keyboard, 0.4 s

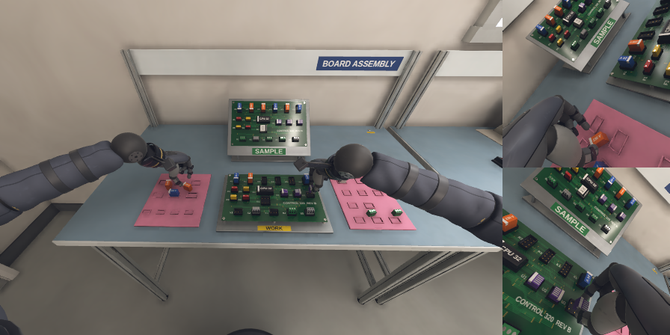R 199 448 400, 0 100 -1, 1 1 100, 5, tips 15 32 124, 16 59 126, 7 45 63, -10 42 56, -22 41 51. L -229 459 444, 0 100 0, -47 0 -88, 13, tips 14 -27 124, 15 -67 125, 7 -43 74, -10 -40 66, -22 -39 59. Base. Camera 517, 0 67 74, 100 0 0

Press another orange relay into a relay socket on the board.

R> f20 w2 e1 x5 thumb 1 -1 -1 little 0 1 0 L> f29 x3 thumb 0 -3 0 index 0 3 0
